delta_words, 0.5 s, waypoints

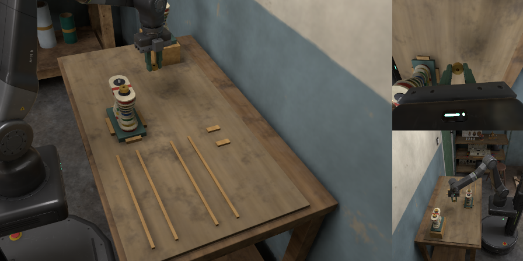R -115 683 1083, 0 100 0, 85 0 53, 26. Camera 823, 3 67 74, 100 -4 0

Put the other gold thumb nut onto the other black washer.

R left 63 up 53 near 87 cw 5 close 12
